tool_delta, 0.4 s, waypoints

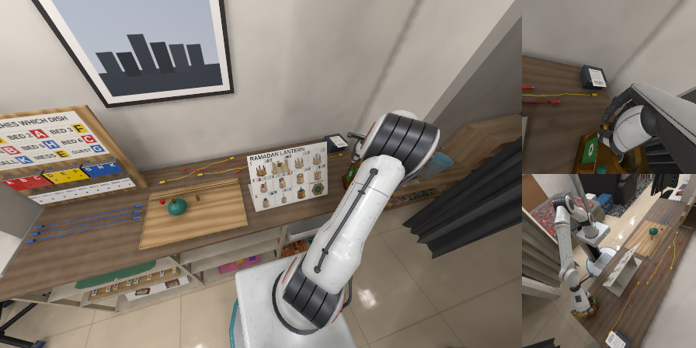R 514 647 698, 0 100 1, 43 -1 90, 14, tips 27 47 176, 33 87 178, 1 78 177, -14 59 88, -31 59 79. Base. Head -15 48. Camera 1597, 0 74 67, 100 0 0

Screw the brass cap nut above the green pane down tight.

R500500500500500500491t485507499i506484499m512507499r500500500l500500500 B500500500 E500500
